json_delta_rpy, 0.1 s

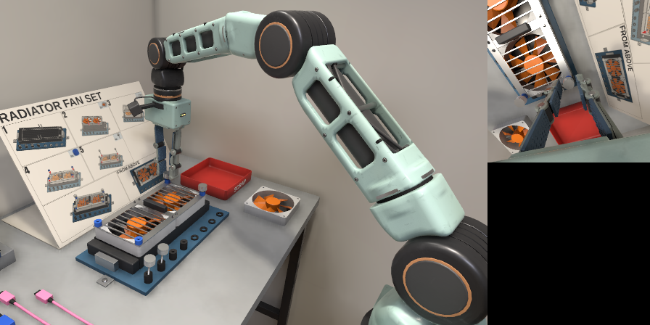R 651 -106 107, 1 0 -100, 100 4 1, 29. Base. Camera 54 441 505, 51 -75 -42, -80 -59 9

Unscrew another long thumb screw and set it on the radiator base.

{"arm": {"position": {"x": 0.4, "y": -0.6, "z": 0.3}, "rotation": {"roll": 0.5, "pitch": 0.0, "yaw": -11.8}}}
